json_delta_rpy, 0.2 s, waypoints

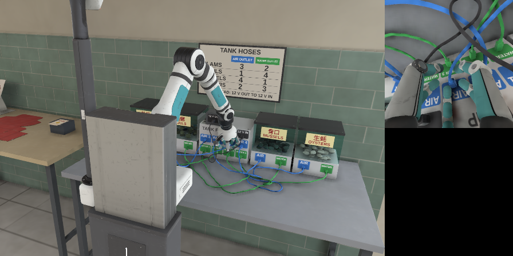R 654 -133 109, 46 0 -89, 85 28 44, 41, tips 0 -30 146, 28 -9 146, 17 24 146, -18 18 144, -28 -8 146. Base. Camera -839 -469 751, 88 32 -34, 35 -94 2

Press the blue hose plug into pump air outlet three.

{"arm": {"position": {"x": 0.2, "y": -1.4, "z": 6.9}, "rotation": {"roll": 0.0, "pitch": 0.0, "yaw": 0.1}, "grip": 0.28, "thumb": {"thumb_x": 0.0, "thumb_y": 1.3, "thumb_z": 0.0}, "index": {"index_x": -1.0, "index_y": 0.0, "index_z": 0.0}, "middle": {"middle_x": -1.0, "middle_y": -2.0, "middle_z": 0.0}, "ring": {"ring_x": 0.0, "ring_y": 9.0, "ring_z": 2.0}, "little": {"little_x": 0.0, "little_y": -1.0, "little_z": 0.0}}, "base": {"forward": -0.1, "left": 0.0, "turn_left": 0.0}}
